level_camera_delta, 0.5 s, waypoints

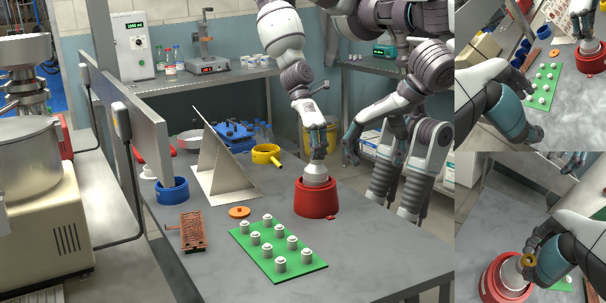R 234 517 1373, 2 100 0, 10 0 -100, 20, tips 19 36 153, 34 77 155, 9 74 154. L 315 411 1021, -1 100 0, 90 1 -44, 69, tips 21 -13 153, 34 -102 155, 9 -103 155. Base. Camera 716, -3 34 94, 100 9 0

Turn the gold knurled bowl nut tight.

R499501501501605501486t505511498i499494498m500496499 L501500499500500500501i500500500m500500500 B500500500
